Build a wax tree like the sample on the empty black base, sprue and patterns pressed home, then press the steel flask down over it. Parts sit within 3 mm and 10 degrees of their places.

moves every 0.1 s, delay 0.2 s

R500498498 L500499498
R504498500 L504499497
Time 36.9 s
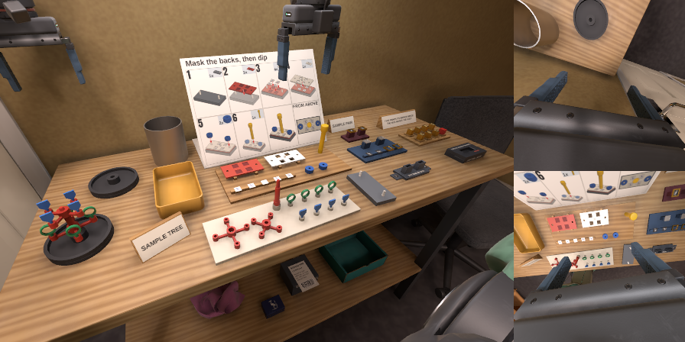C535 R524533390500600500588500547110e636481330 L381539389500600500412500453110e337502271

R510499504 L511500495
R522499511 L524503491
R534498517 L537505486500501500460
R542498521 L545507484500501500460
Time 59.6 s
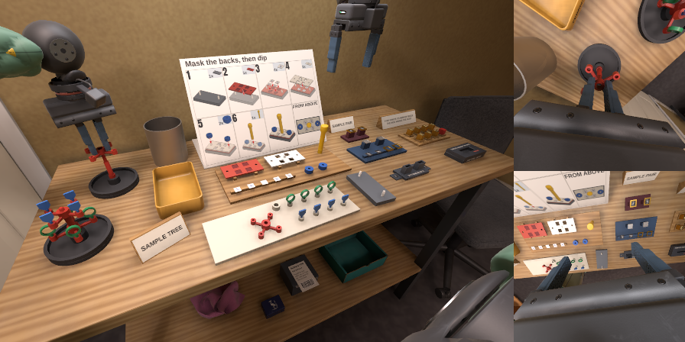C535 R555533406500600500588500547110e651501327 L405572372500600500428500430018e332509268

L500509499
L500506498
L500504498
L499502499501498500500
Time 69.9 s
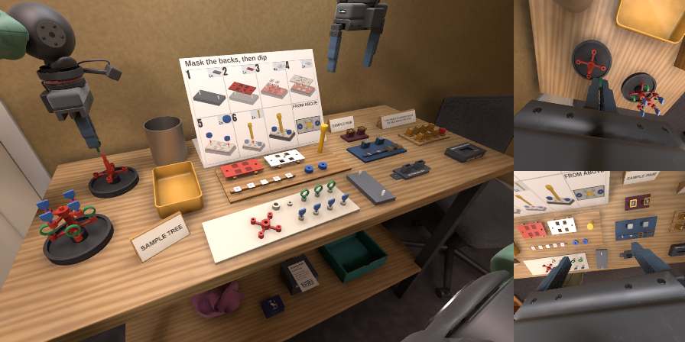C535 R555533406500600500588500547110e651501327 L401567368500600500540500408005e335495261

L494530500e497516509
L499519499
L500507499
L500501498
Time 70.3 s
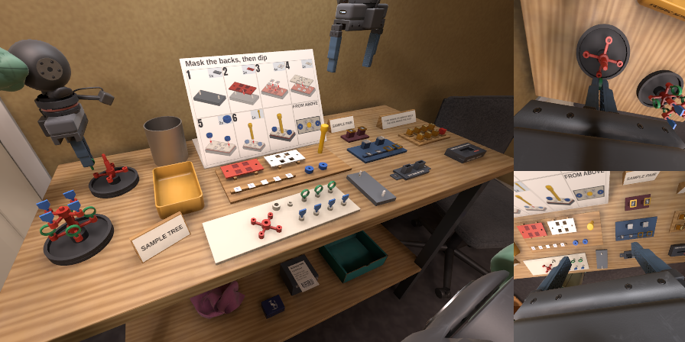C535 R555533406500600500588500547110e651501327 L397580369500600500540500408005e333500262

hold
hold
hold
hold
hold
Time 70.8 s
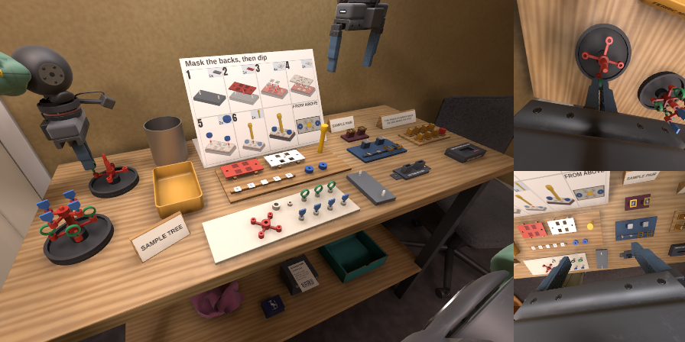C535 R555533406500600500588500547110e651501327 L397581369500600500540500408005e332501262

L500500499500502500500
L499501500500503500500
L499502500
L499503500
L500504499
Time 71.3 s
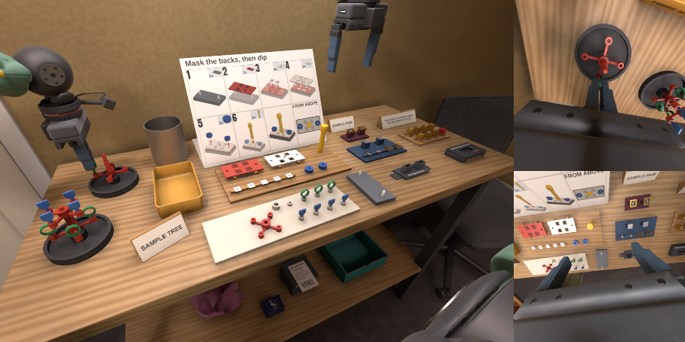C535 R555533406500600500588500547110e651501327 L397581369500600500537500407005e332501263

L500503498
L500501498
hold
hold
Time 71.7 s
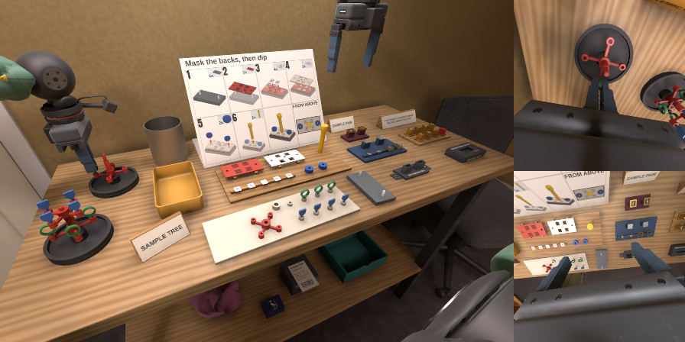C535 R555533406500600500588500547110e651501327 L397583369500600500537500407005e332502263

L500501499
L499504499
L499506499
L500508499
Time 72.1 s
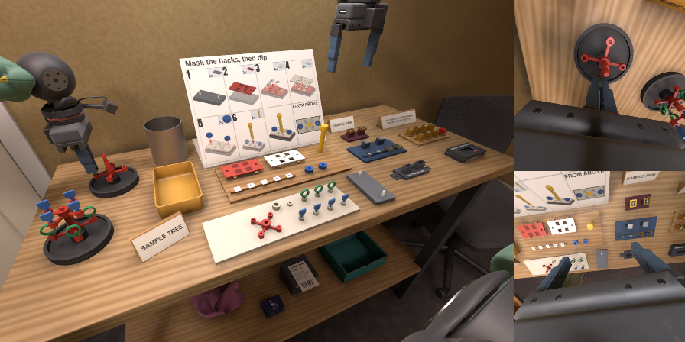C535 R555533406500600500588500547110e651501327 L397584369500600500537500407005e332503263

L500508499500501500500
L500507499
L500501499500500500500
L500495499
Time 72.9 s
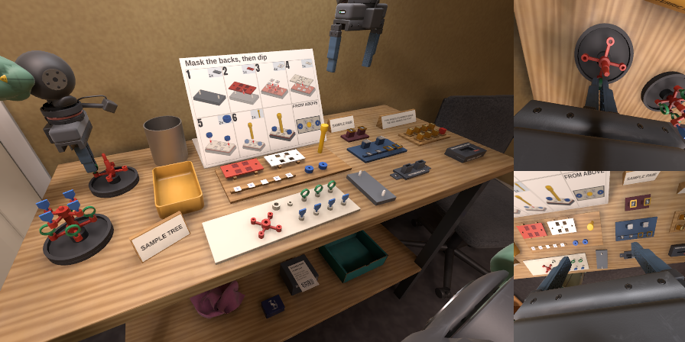C535 R555533406500600500588500547110e651500327 L397583369500600500537500407005e332502263

hold
hold
L500502498500498500500
L500504497500495500511
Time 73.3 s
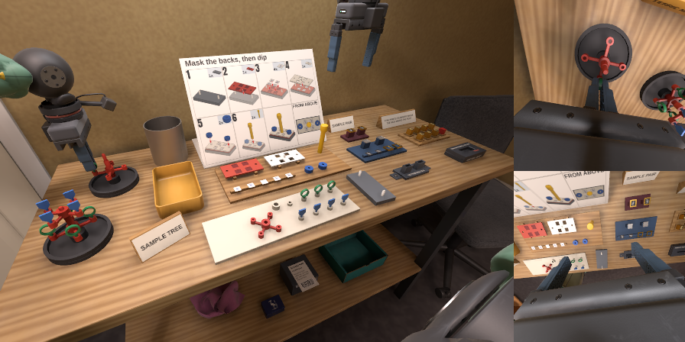C535 R555533406500600500588500547110e651501327 L397582369500600500537500407005e332501263

L500503498
hold
hold
hold
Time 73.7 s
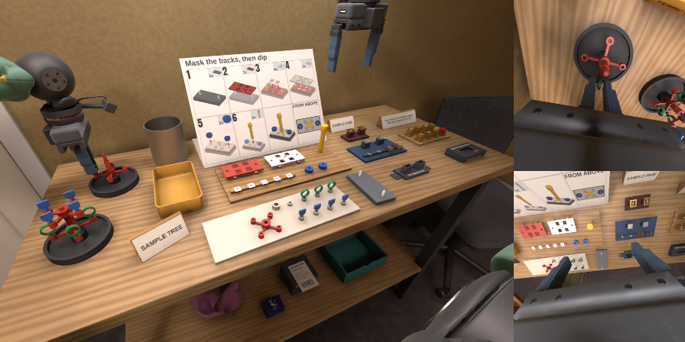C535 R555533406500600500588500547110e651501327 L397583369500600500541500409016e332502263

hold
L500491498
L500481498
L502466498
L508458497e509484501
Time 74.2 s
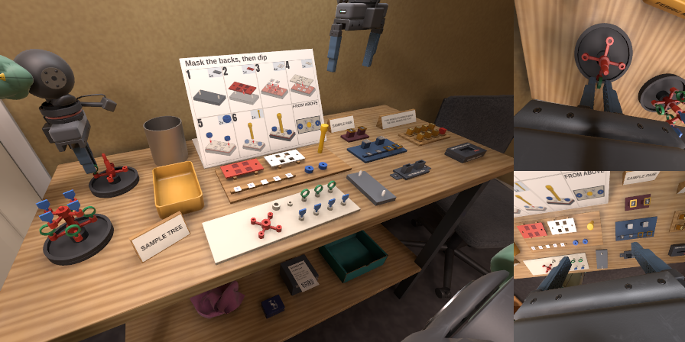C535 R555533406500600500588500547110e651501327 L397580369500600500541500409016e332501262

L525466496e514482509
L543480494e518485518
L552491494e521489523
L553497493e522491525
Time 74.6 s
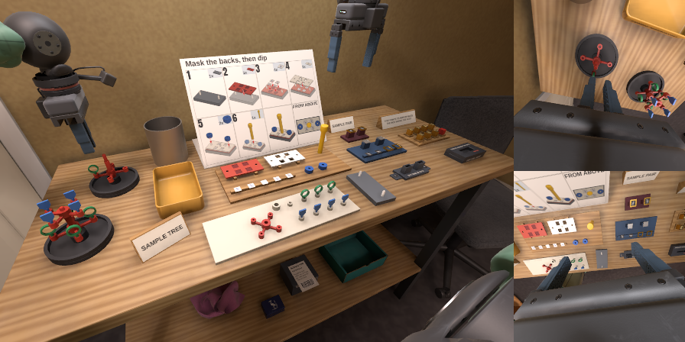C535 R555533406500600500588500547110e651501327 L407567368500600500541500409016e337493264

L552499493e523492526
L552498492e524492527
L553499492e526493528
L555499492e529493529
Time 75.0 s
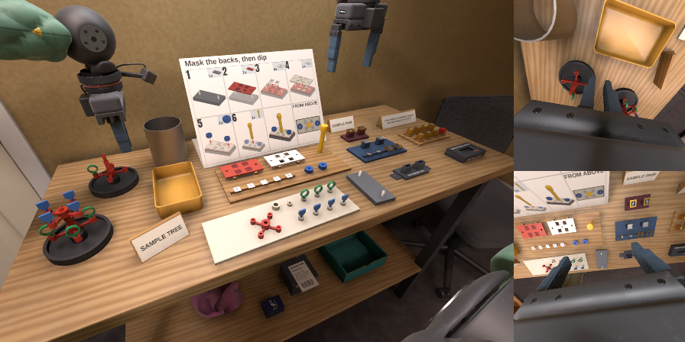C535 R555533406500600500588500547110e651500327 L430566365499600500541500409016e347487272

L554499492e530493528
L554498493e532493528
L552499493e533494528
L552499492e534496527
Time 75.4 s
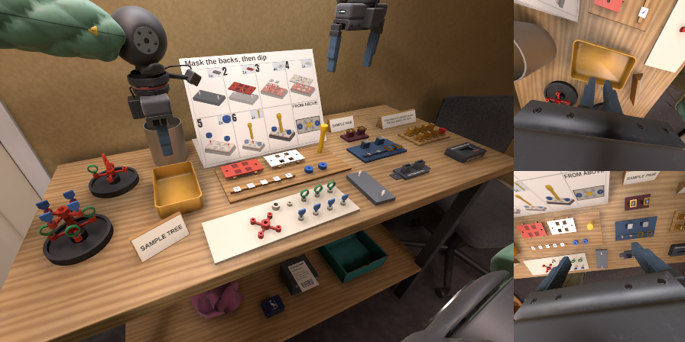C535 R555533406500600500588500547110e651500327 L454566362499600500541500409016e359482282

L552498492e535496527
L553498492e538496527
L554498493e540496526
L552499493e540499525
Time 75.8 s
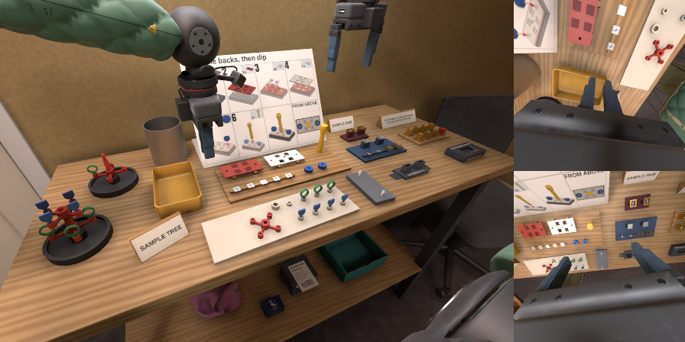C535 R554533406500600500588500547110e651500327 L477566359499600500541500409016e375479292

L553499493e542499524
L553499492e543499523
L554499492e545500522
L552501493e545502521
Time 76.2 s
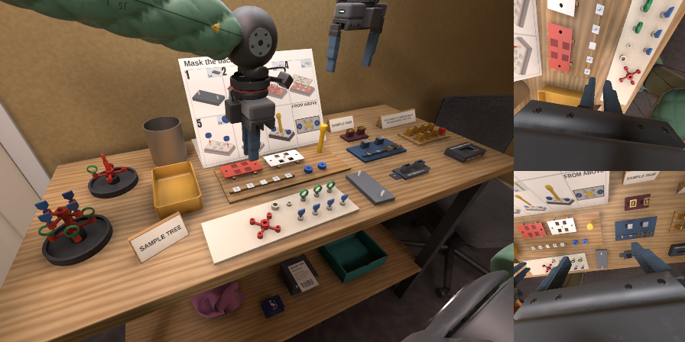C535 R554533406500600500588500547110e650500327 L497566357499600500541500409016e387476298

L548511493e543507521
L543522494e541512522
L527532495
L511536498
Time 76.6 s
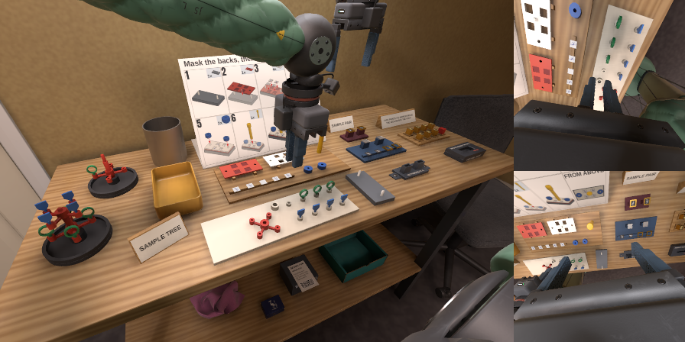C535 R554533406500600500588500547110e650500327 L521572354499600500541500409016e410476308

L501529498
L499518498
L499508498
hold
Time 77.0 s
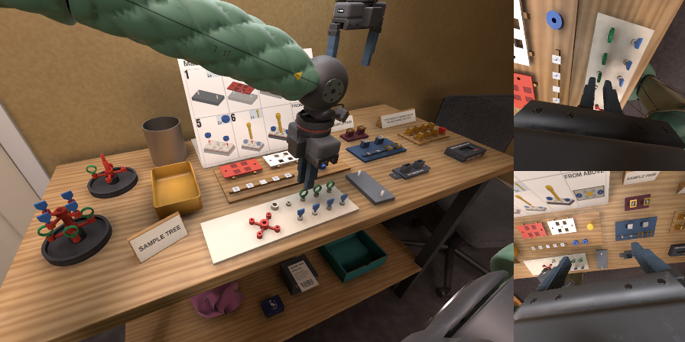C536 R554533406500600500588500547110e649499327 L524584353500600500541500409016e413481311

hold
L500498499
hold
hold
hold
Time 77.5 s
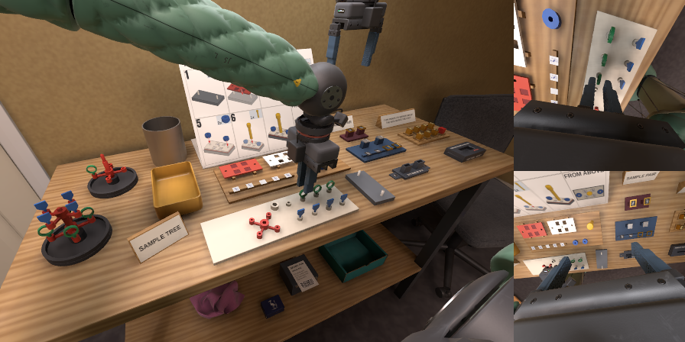C535 R554533406500600500588500547110e650499327 L524585353500600500541500409016e414482312

hold
L499503498
L498508498500501500500
L498511499
L499510499
hold
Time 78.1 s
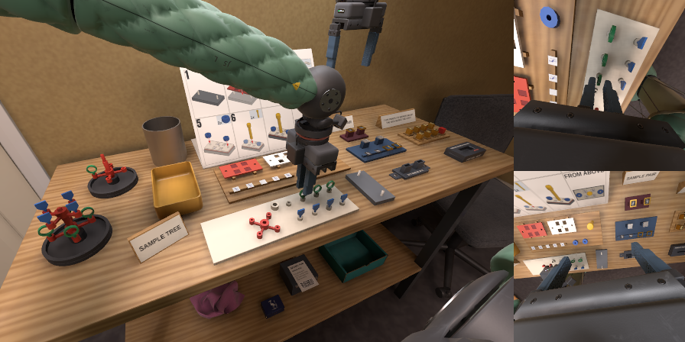C535 R554533406500600500588500547110e650499327 L523588353500600500540500408016e414483313

L500501499
L499499499500500500484
hold
hold
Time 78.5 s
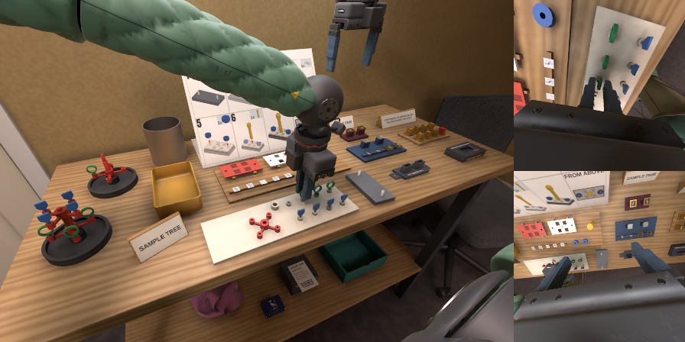C535 R554533406500600500588500547110e650500327 L524590353500600500540500408016e414484314

hold
hold
hold
L500494498
L500488498
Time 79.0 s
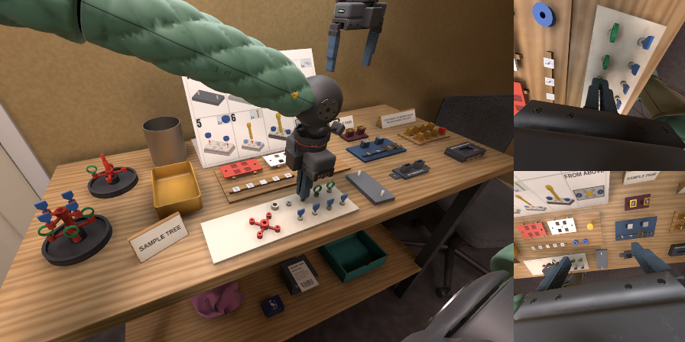C535 R554533406500600500588500547110e650499327 L523590353500600500540500408005e414484314

L500479499e501495497
L499469499e499491494
L499458498e496489492
L494451498e492488490
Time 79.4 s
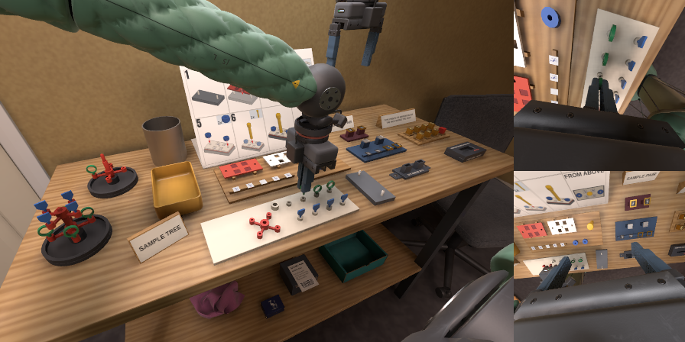C535 R554533406500600500588500547110e650499327 L523582353500600500540500408005e413480311

L479457499e480490487
L462470500e468496486
L450483501e460501486
L446494501e459505487
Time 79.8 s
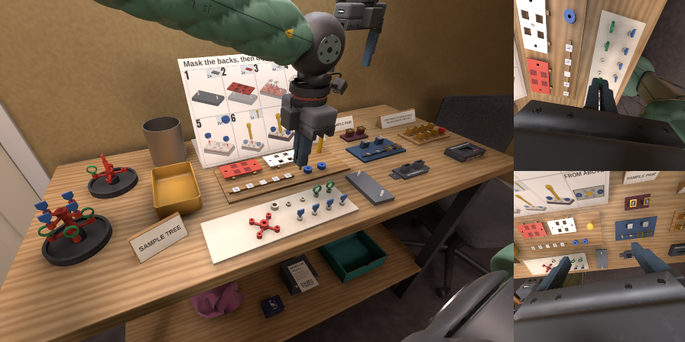C535 R554533406500600500588500547110e649499327 L514565353500600500540500408005e403474304

L447498500e460507487
L448499500e461508486
L447499500e461509484
L445499501e461511483
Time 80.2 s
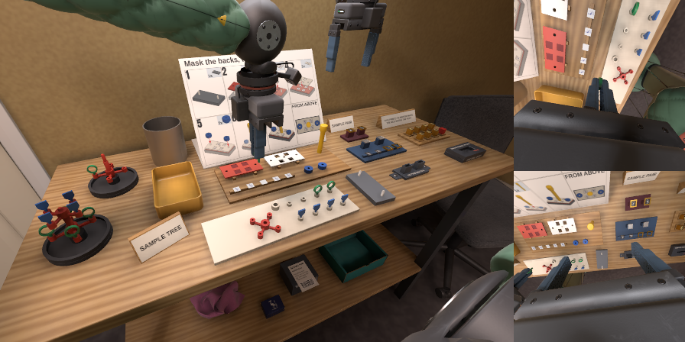C535 R554533406500600500588500547110e650500327 L495564354500600500540500408005e389475298

L446499500e463511482
L446499501e464511481
L446498502e465512481
L445498504e467514481
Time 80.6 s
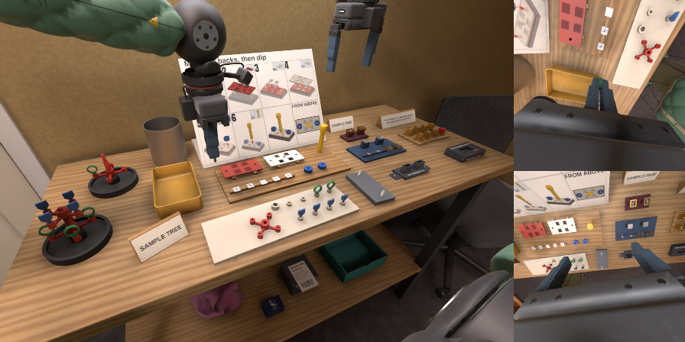C535 R554533406500600500588500547110e650500327 L469564355500600500540500408005e367479286

L447499507e471514483
L448499510e475514485
L448498514e477515487
L450498517e481516491
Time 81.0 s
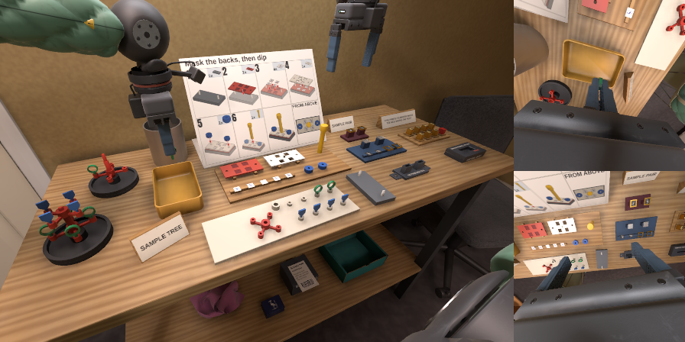C535 R554533406500600500588500547110e651500327 L445564359500600500540500408005e353484276

L451499521e484515495
L453501523e488515499
L454507524e489518502
L459517522e491520505
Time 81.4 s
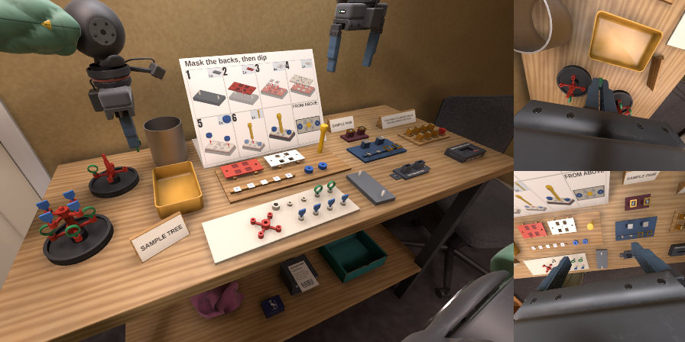C535 R555533406500600500588500547110e651500327 L425564368500600499540499408005e345489272

L473528514501500500500e493521509
L486535506e495521511
L495528501e499516511
L499518499
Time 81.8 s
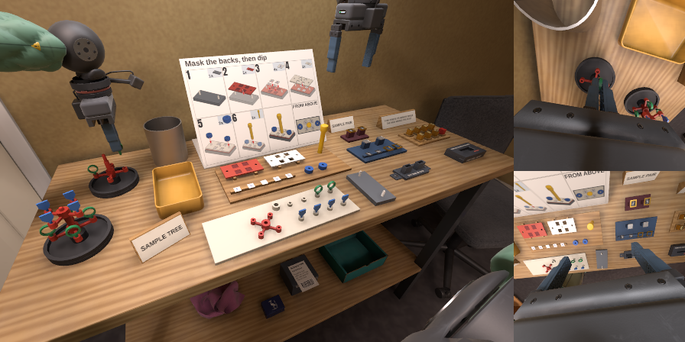C535 R555533406500600500588500547110e651501327 L412576375500600500540500408005e341497273

L501507498
hold
hold
hold
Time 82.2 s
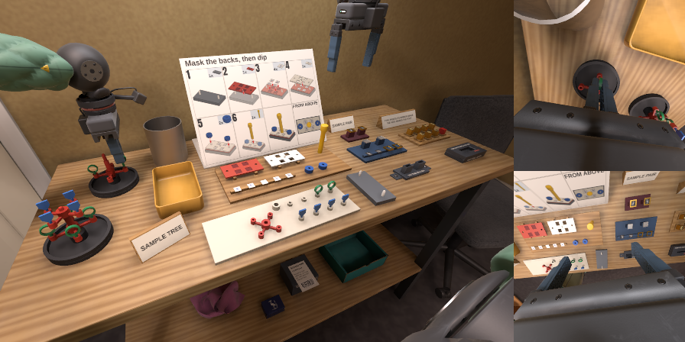C535 R555533406500600500588500547110e651501327 L412581375500600500540500408005e340499274

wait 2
L499500499
L499501499
L499502499
L500503498
L500504498
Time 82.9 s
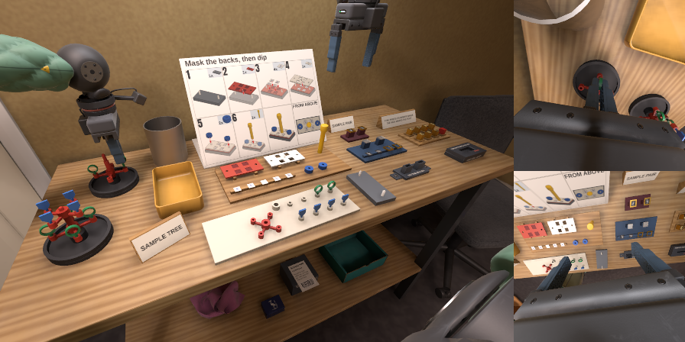C535 R555533406500600500588500547110e651500327 L412581376500600500540500408005e340500274

L500504499
hold
hold
L500499498
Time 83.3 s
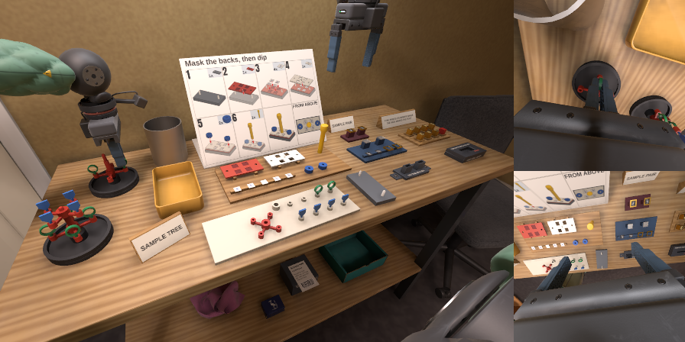C535 R555533406500600500588500547110e651500327 L412583376500600500540500408005e340501274

hold
hold
hold
L499501499
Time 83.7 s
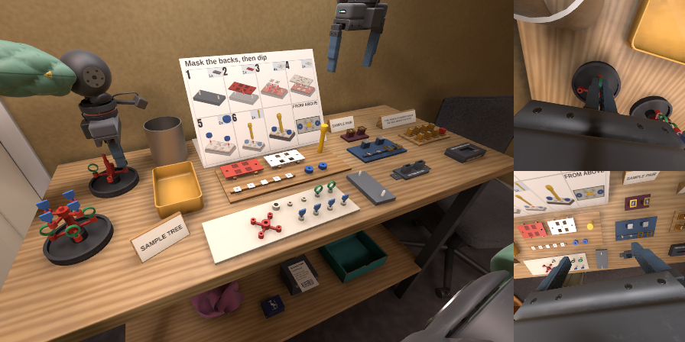C535 R555533406500600500588500547110e651501327 L412584375500600500540500408005e340501274

L499504499
L500506499
L500506498
L500507498
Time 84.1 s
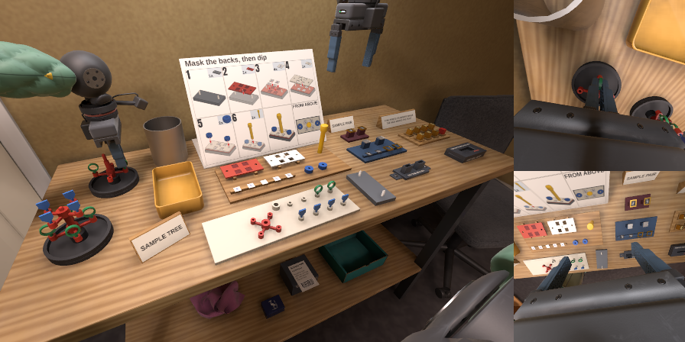C535 R555533406500600500588500547110e651501327 L412584376500600500540500408005e340501274

L499502499
L499495499
L499489499
L499488499
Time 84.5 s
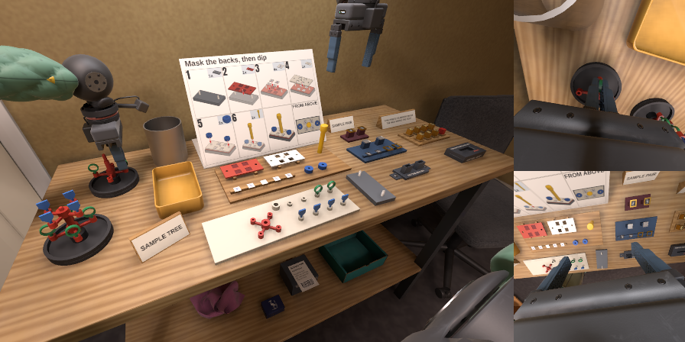C535 R555533406500600500588500547110e651500327 L412586376500600500540500408005e340502275

L500491498
hold
hold
hold
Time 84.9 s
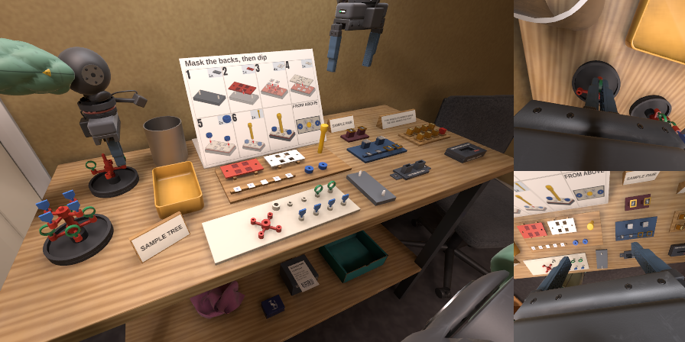C535 R555533406500600500588500547110e651500327 L412582375500600500540500408005e340501274

L499502499500499500500
L499505500500497500511
L499504500
L500501499
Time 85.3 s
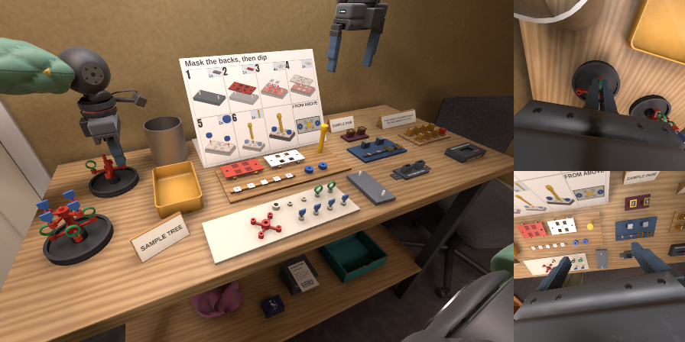C535 R555533406500600500588500547110e651500327 L412583376500600500541500409005e340501274

hold
hold
hold
L499490499e504496503
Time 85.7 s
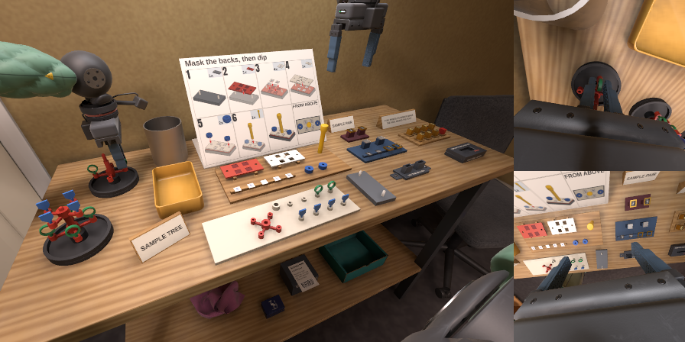C535 R555533406500600500588500547110e651500327 L412584376500600500542500409016e340501275

L500480498
L502467497
L505459495
L519465486e509484499
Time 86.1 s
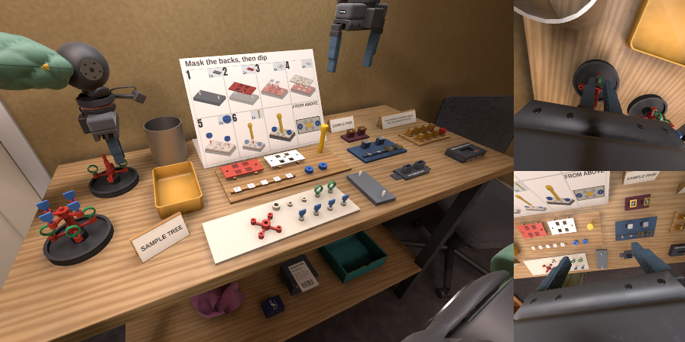C535 R555533406500600500588500547110e651501327 L412579375500600500542500409016e341499273

L535478476e512483502
L544490471e513487506
L545496471e513490509
L545499472e515491512
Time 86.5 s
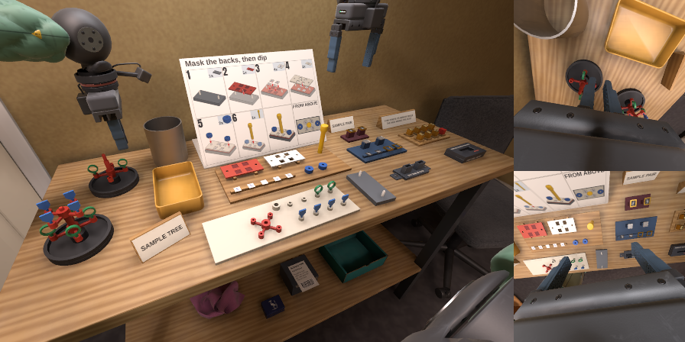C535 R555533406500600500588500547110e651501327 L425566367500600500542500409016e345489271

L546499474e518491515
L549499477e522491519
L550499482e526492522
L552498486e530492526
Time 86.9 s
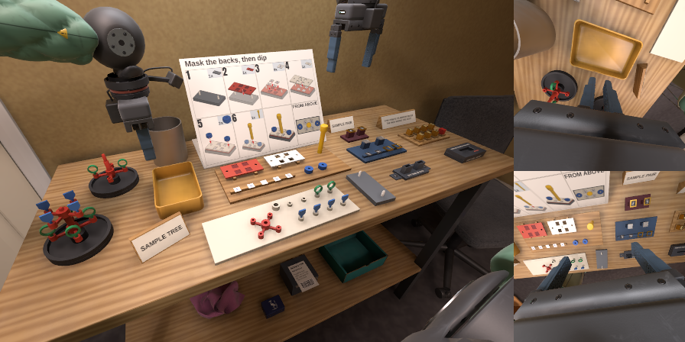C535 R555533406500600500588500547110e651500327 L445567356500600500542500409016e352484275

L554498490e534493529
L552499495e536494530
L553499499e540496531
L553498501e542497531
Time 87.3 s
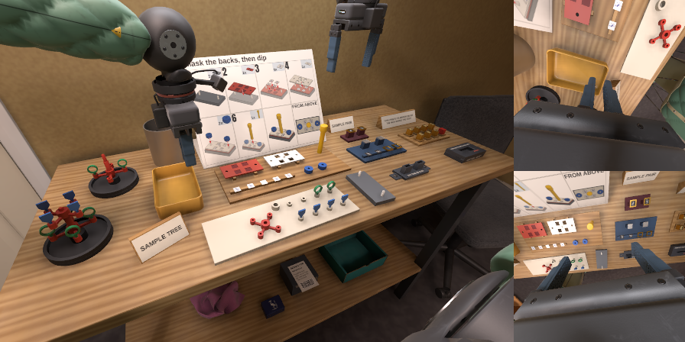C535 R554533406500600500588500547110e651500327 L468567352500600500542500409016e366479285

L552499503e542499530
L552499503e544501529
L554499503e546502529
L552498503e546503526
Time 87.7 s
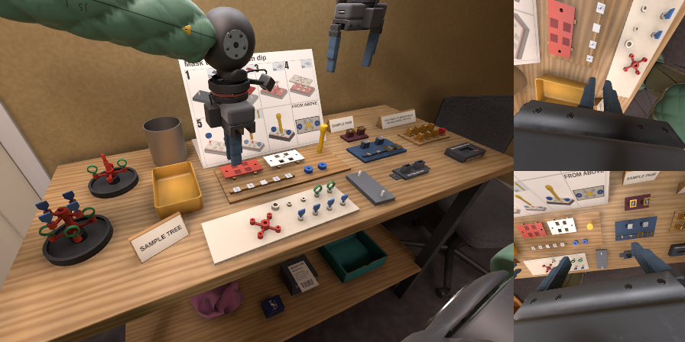C535 R554533406500600500588500547110e650500327 L491566354500600500542500409016e384476296

L553498503e547504525
L553499503501501500500e549506524
L552501504e548507522
L549511503e547512522
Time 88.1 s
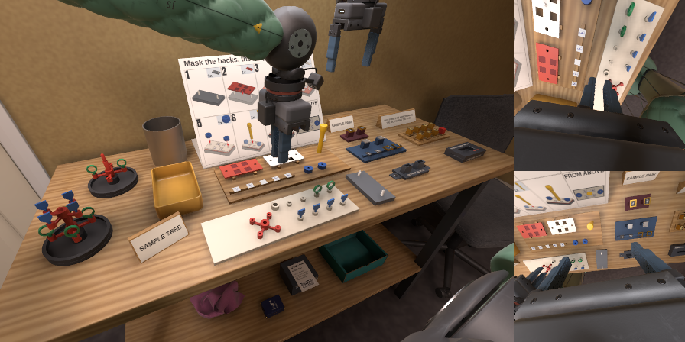C535 R554533406500600500588500547110e650500327 L514566355499600500542500409016e404476305

L543522502500500499500e543516522
L527533501
L510536500
L501529499
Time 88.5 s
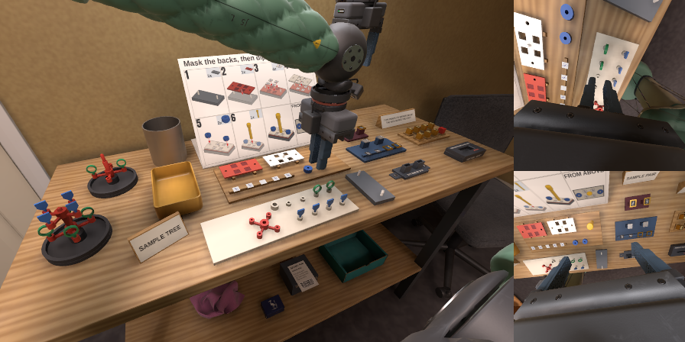C535 R554533406500600500588500547110e649500327 L531573357500600500542500409016e418478311

L499518498
L500507498
hold
hold
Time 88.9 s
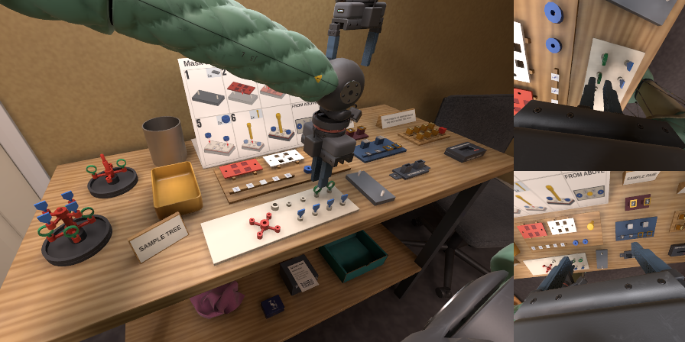C535 R554533406500600500588500547110e650499327 L533585357500600500542500409016e422484315

hold
L499499499
hold
L499499499
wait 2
